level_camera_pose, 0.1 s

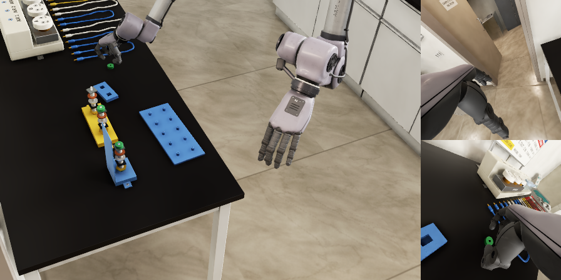R -324 1231 1667, 0 100 0, -82 0 57, 21, tips 15 22 108, 23 71 110, 5 43 74, -11 41 66, -27 38 59. L 205 865 874, 0 100 0, 55 0 84, 96, tips 15 12 123, 26 -105 124, 5 -106 125, -16 -106 122, -40 -102 103. Base. Camera 1285, 4 70 71, 100 -5 0
R419808667500600500418500557021t500500500i500500500m500500500r500500500l500500500 L551716469500600500555500584096t500500500i500500500m500500500r500500500l500500500 B500500500

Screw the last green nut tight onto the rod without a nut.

R419813673500600500414500552021t499500500i500501500 L551716468500600500555500584096
